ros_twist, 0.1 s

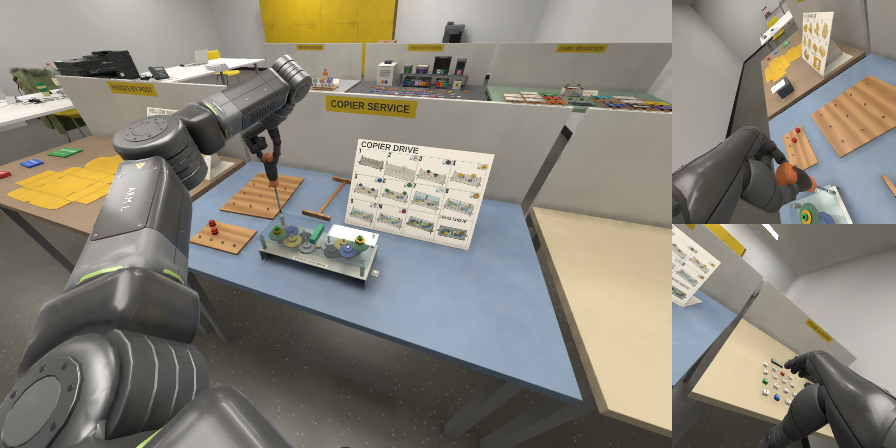R 406 -412 222, 42 2 -91, 91 5 42, 96, tips 15 -12 123, 21 106 124, 4 106 125, -13 107 122, -28 104 102. L 478 599 294, 0 0 -100, 40 -92 0, 12, tips 15 -25 124, 16 -60 125, 7 -45 62, -11 -43 56, -22 -42 51. Base. Head 37 38. Camera 81 52 591, 60 47 -64, 60 -80 -3

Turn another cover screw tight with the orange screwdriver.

right_twist: {linear: {x: 0.000, y: -0.004, z: -0.002}, angular: {x: 0.00, y: 0.00, z: 0.00}}
right_gripper: {position: 0.096}
right_thumb: {thumb_x: 0.000, thumb_y: 0.000, thumb_z: 0.000}
right_index: {index_x: 0.000, index_y: 0.000, index_z: 0.000}
right_middle: {middle_x: 0.000, middle_y: 0.000, middle_z: 0.000}
right_ring: {ring_x: 0.000, ring_y: 0.000, ring_z: 0.000}
right_little: {little_x: 0.000, little_y: 0.000, little_z: 0.000}
left_twist: {linear: {x: 0.010, y: -0.003, z: 0.000}, angular: {x: 0.01, y: 0.01, z: -1.74}}
left_gripper: {position: 0.000}
left_thumb: {thumb_x: 0.000, thumb_y: 0.000, thumb_z: 0.000}
left_index: {index_x: 0.000, index_y: 0.000, index_z: 0.000}
left_middle: {middle_x: 0.000, middle_y: 0.000, middle_z: 0.000}
left_ring: {ring_x: 0.000, ring_y: 0.000, ring_z: 0.000}
left_little: {little_x: 0.000, little_y: 0.000, little_z: 0.000}
cmd_vel: {linear: {x: 0.000, y: 0.000}, angular: {z: 0.00}}
head: {pan: 0.00, tilt: 0.00}
